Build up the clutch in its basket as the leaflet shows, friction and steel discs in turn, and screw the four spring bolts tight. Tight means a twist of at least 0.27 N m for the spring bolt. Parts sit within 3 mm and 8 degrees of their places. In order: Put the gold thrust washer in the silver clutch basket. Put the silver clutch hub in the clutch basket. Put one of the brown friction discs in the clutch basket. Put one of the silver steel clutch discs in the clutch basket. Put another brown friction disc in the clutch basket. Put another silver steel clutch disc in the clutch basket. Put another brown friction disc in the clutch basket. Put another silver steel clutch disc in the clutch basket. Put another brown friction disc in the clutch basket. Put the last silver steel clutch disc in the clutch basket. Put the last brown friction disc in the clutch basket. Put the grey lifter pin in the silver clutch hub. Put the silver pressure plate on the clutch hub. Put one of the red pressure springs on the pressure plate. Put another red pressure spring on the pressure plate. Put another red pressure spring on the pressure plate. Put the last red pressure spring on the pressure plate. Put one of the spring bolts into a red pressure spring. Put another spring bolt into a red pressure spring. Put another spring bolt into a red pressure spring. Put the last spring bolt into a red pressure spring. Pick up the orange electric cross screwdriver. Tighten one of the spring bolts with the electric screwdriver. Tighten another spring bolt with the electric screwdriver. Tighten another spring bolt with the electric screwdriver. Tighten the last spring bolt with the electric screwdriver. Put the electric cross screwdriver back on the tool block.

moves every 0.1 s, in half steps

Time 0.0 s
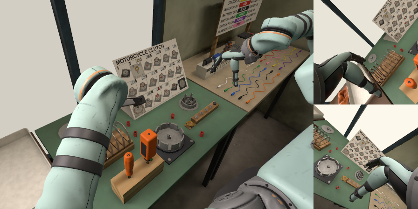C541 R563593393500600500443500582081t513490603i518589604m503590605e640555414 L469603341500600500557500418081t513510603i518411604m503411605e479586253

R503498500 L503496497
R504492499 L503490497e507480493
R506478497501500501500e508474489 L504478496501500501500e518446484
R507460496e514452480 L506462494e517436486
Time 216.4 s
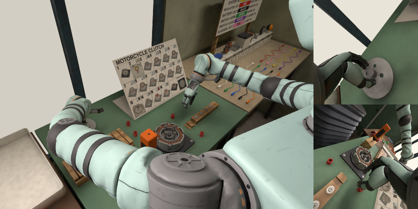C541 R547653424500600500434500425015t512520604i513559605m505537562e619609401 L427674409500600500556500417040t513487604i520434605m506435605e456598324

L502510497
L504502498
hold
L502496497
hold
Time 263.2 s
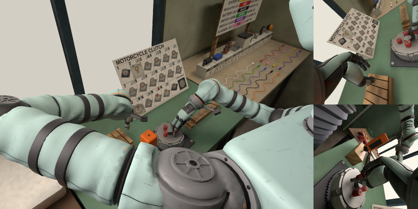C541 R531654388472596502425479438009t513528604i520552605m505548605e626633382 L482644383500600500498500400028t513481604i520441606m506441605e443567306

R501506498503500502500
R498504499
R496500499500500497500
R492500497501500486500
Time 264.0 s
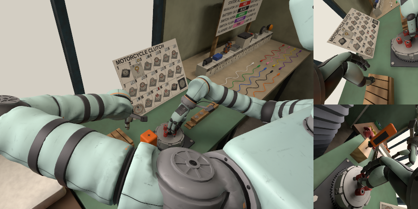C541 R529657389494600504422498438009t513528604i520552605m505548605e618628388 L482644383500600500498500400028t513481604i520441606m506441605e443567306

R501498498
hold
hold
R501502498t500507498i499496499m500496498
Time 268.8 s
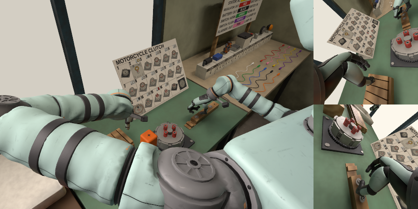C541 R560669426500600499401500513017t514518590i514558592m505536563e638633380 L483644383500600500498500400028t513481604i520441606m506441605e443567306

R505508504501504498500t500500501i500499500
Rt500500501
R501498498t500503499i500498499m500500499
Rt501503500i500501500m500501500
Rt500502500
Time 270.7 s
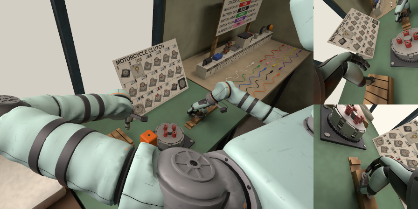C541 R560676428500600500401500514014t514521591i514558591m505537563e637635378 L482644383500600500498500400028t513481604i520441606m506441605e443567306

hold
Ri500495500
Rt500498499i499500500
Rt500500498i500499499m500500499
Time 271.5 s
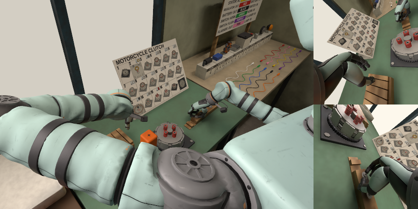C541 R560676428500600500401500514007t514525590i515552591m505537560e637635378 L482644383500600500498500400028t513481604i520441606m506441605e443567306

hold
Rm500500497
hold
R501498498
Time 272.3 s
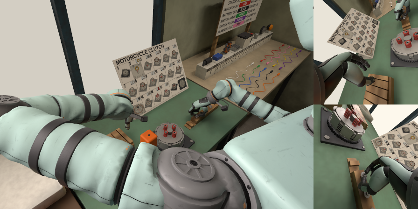C541 R560673428500600500401500514005t515527590i515551591m505537554e638634379 L483644383500600500498500400028t513481604i520441606m506441605e443567306

R464460474498482499500m500500501
R436460456497472500500
R418462446497466500500
R412462444497468500500t501501499i500499499
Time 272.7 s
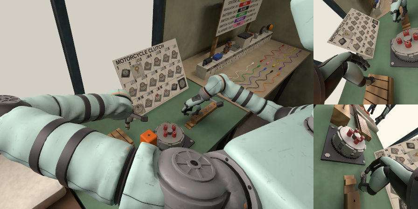C541 R548665419501600499400501494005t514526590i515551591m505537555e631631384 L483644383500600500498500400028t513481604i520441606m506441605e443567306

R414462442499470502500t501500500m500500501
R416460442499470502500i499500500m500500502
R419460438498470499500
R423462432497470500500
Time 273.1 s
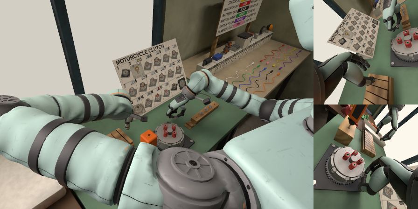C541 R528657406502600498404501471006t515526590i515552591m505537557e616626389 L482644383500600500498500400028t513481604i520441606m506441605e443567306

R441476442499476502500t500502500i500498500
R467502466499486502500
R489514487m500500501
R501510496
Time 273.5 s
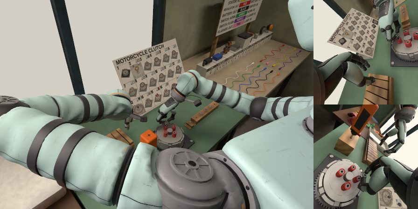C541 R519656398502600498408500460006t515526591i515552592m505537557e607625389 L482644383500600500498500400028t513481604i520441606m506441605e443567306

Rt500501499m500500502
R503500500i500499499
Rm500500502
hold
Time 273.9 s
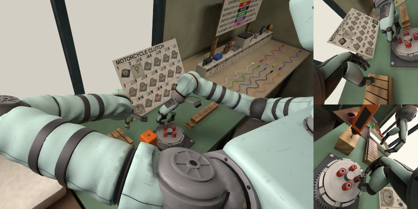C541 R519657398501600497408500460006t515526590i515552592m505537559e608625389 L482644383500600500498500400028t513481604i520441606m506441605e443567306

Ri500499500m500500502
hold
hold
hold
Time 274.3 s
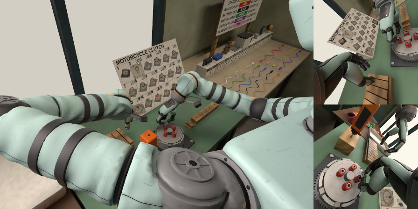C541 R519657398501600497408500460006t515526590i515552592m505537561e608625389 L482644383500600500498500400028t513481604i520441606m506441605e443567306

R503498500506500502500t499500500e499506494
R503500500510500503500
R503500500
R503502500
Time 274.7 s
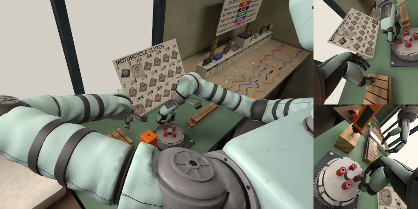C541 R520658398500600502408501460006t514526590i515552592m505537561e608626388 L482644383500600500498500400028t513481604i520441606m506441605e443567306

R503504500
R501502498m500500501
hold
hold
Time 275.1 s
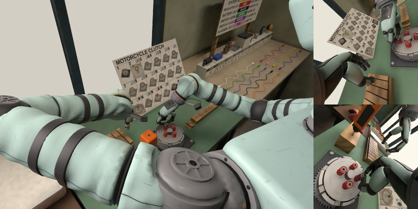C541 R519659398500600502408501460006t514526590i515552592m505537561e608627387 L482644383500600500498500400028t513481604i520441606m506441605e443567306

R503500500
R503502500
R503504500
hold
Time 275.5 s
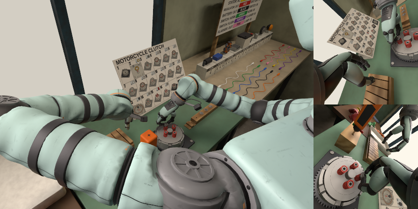C541 R520660398500600502408501460006t514526590i515552592m505537561e608627387 L482644383500600500498500400028t513481604i520441606m506441605e443567306

R501500498
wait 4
Rt500500499i500500501
Rt500499500i500501500
Rt500498500i500502500
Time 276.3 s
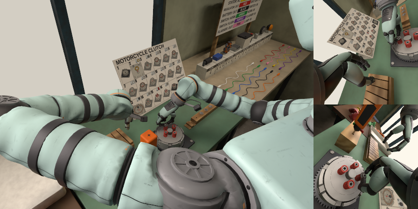C541 R519660398500600502408501460007t514525591i515552592m505537561e608627387 L482644383500600500498500400028t513481604i520441606m506441605e443567306

Rt500497500i500503499
Rt499496500i499504500
Rt499496500i499506500
Rt500497500
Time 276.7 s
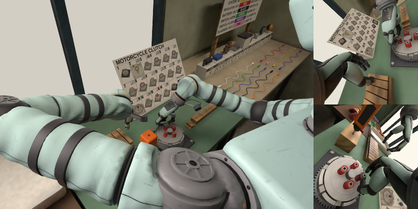C541 R519660398500600502408501460014t513521591i514557592m505537562e608627387 L482644383500600500498500400028t513481604i520441606m506441605e443567306

Rm500500501
hold
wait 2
R504480501t500501500i500499500
R513464507500504500500
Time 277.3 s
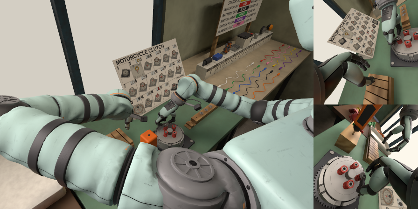C541 R520658398500600502408501460016t514520591i514559592m505537562e608627388 L482644383500600500498500400028t513481604i520441606m506441605e443567306

R540466527498516499500
R570476543498528499500
R591494541498528499500
R601510534498524499500
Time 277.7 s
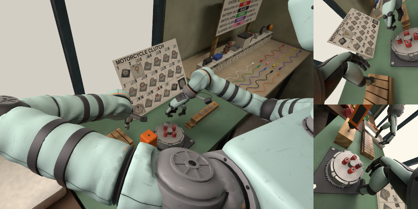C541 R533654406501600501403501476015t514520591i514558592m505537562e621627389 L482644383500600500498500400028t513481604i520441606m506441605e443567306

R601522538498520499500
R595528547498516499500
R585532557500512500500
R573536566500510500500
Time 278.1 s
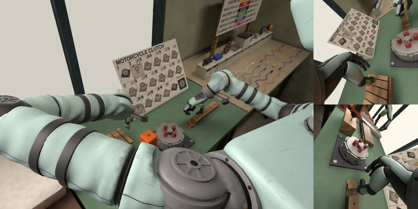C541 R554660417501600500401501489015t514521591i514558592m505537562e637629385 L483644383500600500498500400028t513481604i520441606m506441605e443567306

R565540574500508500500e515498496
R558538574
R540528554502502501500
R524514532
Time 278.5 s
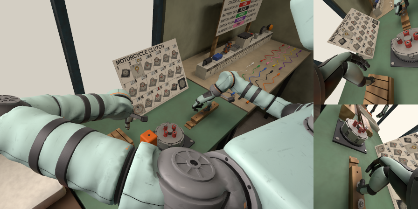C541 R566669432500600500400500493015t514521591i514558592m505537562e640628385 L483644383500600500498500400028t513481604i520441606m506441605e443567306

R512504514501502498500
R505500504
hold
R501498498
hold
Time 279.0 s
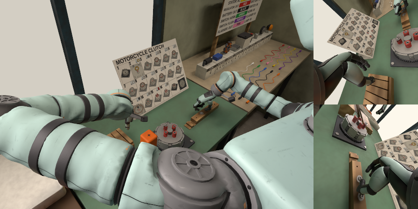C541 R567670434501600500400501494015t514521591i514558592m505537562e640627385 L482644383500600500498500400028t513481604i520441606m506441605e443567306

hold
hold
R502500501
R502504504
R500508503
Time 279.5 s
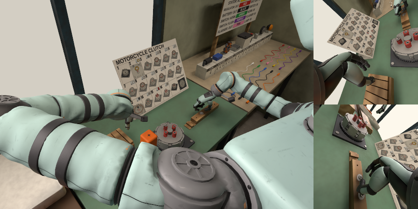C541 R568671435501600500400501493015t514521591i514558592m505537562e639627385 L483644383500600500498500400028t513481604i520441606m506441605e443567306

R500510500
R501514498
R501518498
R501514498
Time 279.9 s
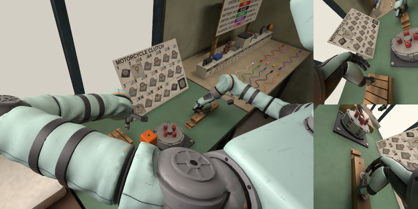C541 R568675435501600500400501493015t514521591i514558592m505537562e638628385 L483644383500600500498500400028t513481604i520441606m506441605e443567306

R500508497
R500504497
hold
hold
Rt501504500i501495500
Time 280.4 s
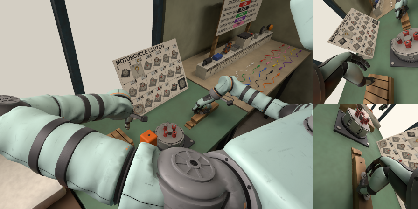C541 R567676435500600500400500494014t514521591i514558592m505537562e638629384 L482644383500600500498500400028t513481604i520441606m506441605e443567306

hold
Ri501495500
Rt500499500i499500500
Rt500501499i500499499m500500499
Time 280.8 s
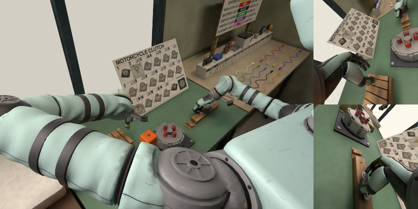C541 R567676435501600500400501494010t515523591i515554591m505537562e638629384 L483644383500600500498500400028t513481604i520441606m506441605e443567306

Rt500504498i500497498m500500497
Rt500505498i501496498
Rt500505498i501494498m500500497
Rt501505499m500500497
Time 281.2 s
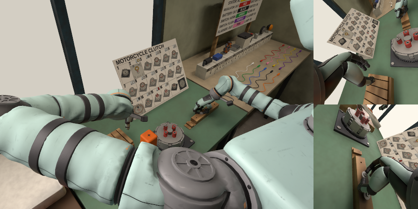C541 R567676435501600500400501494008t514524590i515552590m505537559e638629384 L483644383500600500498500400028t513481604i520441606m506441605e443567306

hold
Rt501506498m500500497
R502498497
R502496497i501495499m500500498
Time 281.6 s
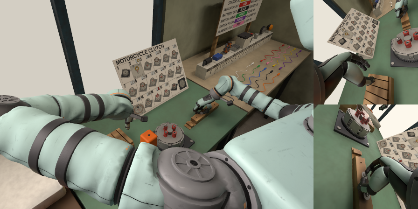C541 R568676435501600500400501494007t515525590i515552590m505537556e638629384 L482644383500600500498500400028t513481604i520441606m506441605e443567306

R504492498m500500498
R502482497
R501472496t500503499i500496499m500501498
R497464493
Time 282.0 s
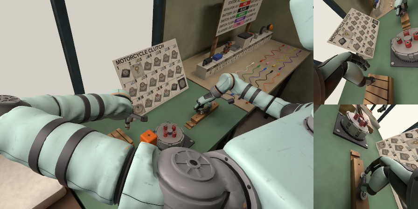C541 R568672435501600500400501494006t515526590i515551591m505537554e639628385 L483644383500600500498500400028t513481604i520441606m506441605e443567306

R482454480500496500500t500502500i500498499m500500501
R459442461499490502500
R443436446499488502500t500501500
R437436440498488499500i500499499
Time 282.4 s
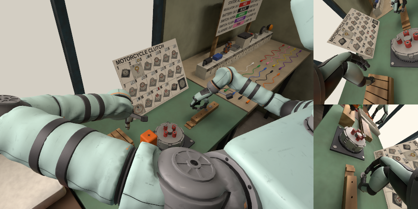C541 R558660426500600500401500487006t514526590i515551591m505537555e638626387 L483644383500600500498500400028t513481604i520441606m506441605e443567306

R435446436498486499500t500500499m500500502
R432460433497484500500t500499500i500501500e454502509
R429474431497484500500m500500503
R426488429499484502500t501500500i500499500
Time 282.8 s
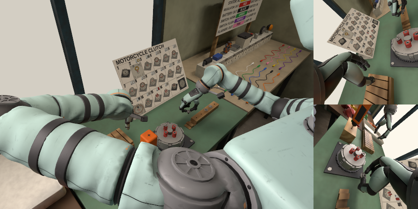C541 R542653411501600499403501475007t514525590i515552591m505537557e629625389 L482644383500600500498500400028t513481604i520441606m506441605e443567306

R427496427499484502500t500503499i500497499m500500501
R425496426497486500500m500500499
R426498429497486500500t500504499i501496499m500500498
R426498429499484502500
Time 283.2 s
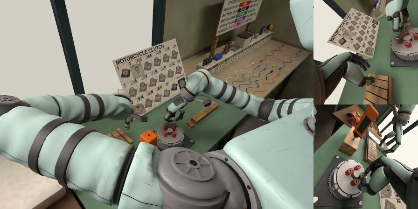C541 R525653395502600498407501464006t515525590i515551592m505537557e616627389 L482644383500600500498500400028t513481604i520441606m506441605e443567306

R442506443499488502500m500500498
R472518470500494500500
R494518488t500502499i500498499
R502510497m500500501
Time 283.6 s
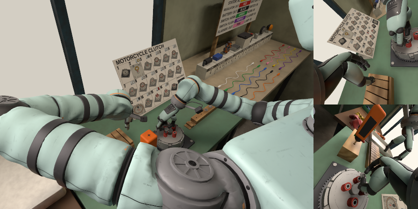C541 R519656388502600498408501460006t515525591i515551592m505537555e608628386 L482644383500600500498500400028t513481604i520441606m506441605e443567306

R503504500t500501499i500499499m500500502
R503500500m500500503
Rt500501500m500500503
Rm500500503
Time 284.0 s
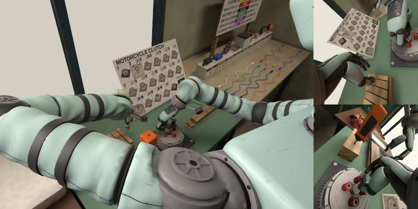C541 R519657388502600498408501460006t514525590i515551592m505537558e608628386 L482644383500600500498500400028t513481604i520441606m506441605e443567306

hold
Rm500500502
hold
hold
R501494498511500508500t500500499i500499500m500500501
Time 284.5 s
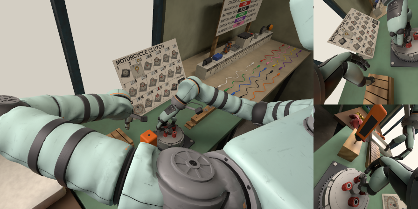C541 R519657388502600498408501460006t515525591i515551591m505537560e608628386 L482644383500600500498500400028t513481604i520441606m506441605e443567306

R501492498521500512500
R503496500514500508500e514500505
Rt500501500
R501500498i500499499m500500499
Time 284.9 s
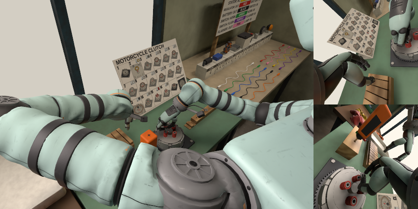C541 R519657389496600508408499460006t514525590i515551592m505537561e611629386 L482644383500600500498500400028t513481604i520441606m506441605e443567306

hold
hold
Rm500500499
hold
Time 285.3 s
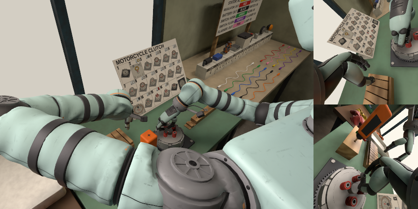C541 R519657389496600508408499460006t514525590i515551591m505537560e611629386 L482644383500600500498500400028t513481604i520441606m506441605e443567306

hold
R503498500493498503500
R502500501486498502500
R502502501
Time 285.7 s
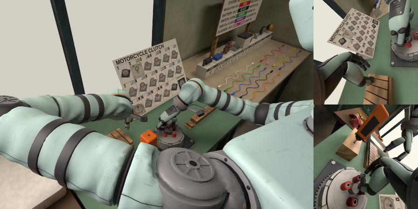C541 R519657389495600501409496459006t514525591i515551591m505537560e611629386 L482644383500600500498500400028t513481604i520441606m506441605e443567306

R503502500
R501502498
R501500498
hold
R503498500
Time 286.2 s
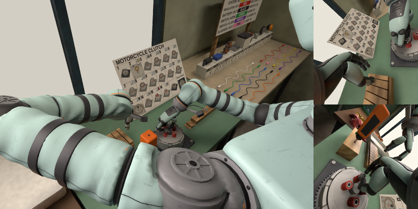C541 R519658389495600501409496459006t514525591i515551591m505537560e611630385 L482644383500600500498500400028t513481604i520441606m506441605e443567306

hold
hold
R501500498
R501502498
R502502497
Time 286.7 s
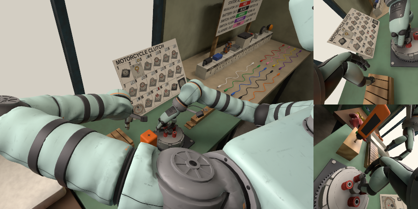C541 R519659389495600501409496460006t514525591i515551591m505537560e611630385 L482644383500600500498500400028t513481604i520441606m506441605e443567306

R502502497
hold
R503498500
R503498500
hold
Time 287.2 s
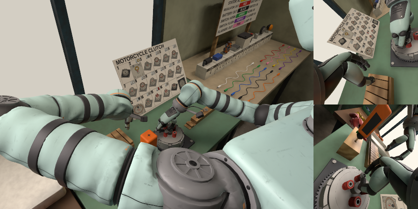C541 R519660389495600501409496460006t514525591i515551591m505537560e611630385 L482644383500600500498500400028t513481604i520441606m506441605e443567306

hold
Rt500501500
Rt500499500i500501500
Rt500498500i500502500
Rt500497500i500503500
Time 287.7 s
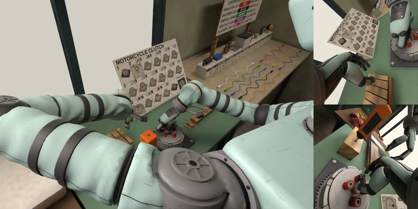C541 R519660389495600501409496459008t514524591i515552591m505537560e611630385 L482644383500600500498500400028t513481604i520441606m506441605e443567306

Rt500497500i500503500
Rt499496500i499506500
Rt500498500m500500502
hold
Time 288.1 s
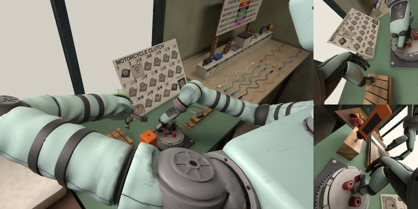C541 R519660389495600501409496459015t514520591i514558591m505537560e611630385 L482644383500600500498500400028t513481604i520441606m506441605e443567306

Rm500500502
hold
Rm500500501
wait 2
R503482500500502500500
R509468504500504500500
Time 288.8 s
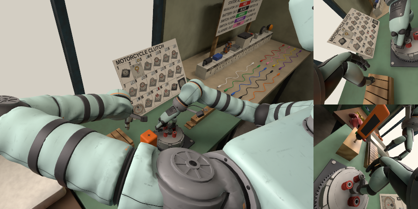C541 R519657389495600501408496460015t514520591i514558591m505537562e611630385 L482644383500600500498500400028t513481604i520441606m506441605e443567306

R532460528497510500500
R557460551497518500500
R569468562497524500500
R572478565498528499500
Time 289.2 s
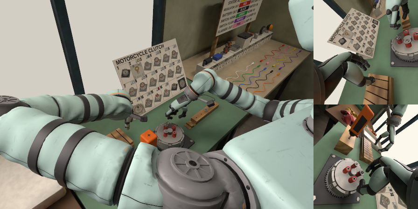C541 R531650401495600500403495475015t514520591i514558591m505537562e621628388 L482644383500600500498500400028t513481604i520441606m506441605e443567306

R571494566498528499500
R568512567497528498500
R568524567498528496500
R567530564500524497500
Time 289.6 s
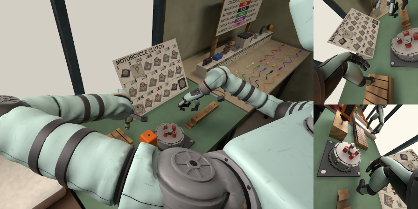C541 R546654416496600499400496496015t514520591i514558591m505537562e633628387 L482644383500600500498500400028t513481604i520441606m506441605e443567306

R567532561500520497500
R568534559501518496500
R568536559502514497500
R569536558502512497500
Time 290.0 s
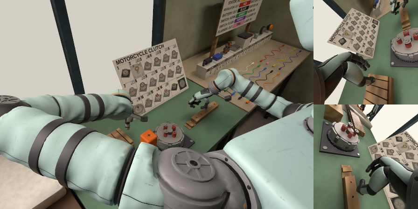C541 R561662430498600500400498508015t514520591i514558591m505537562e640628385 L483644383500600500498500400028t513481604i520441606m506441605e443567306

R569536555500510497500
R564534554501508498500
R546524539502506497500
R528512523
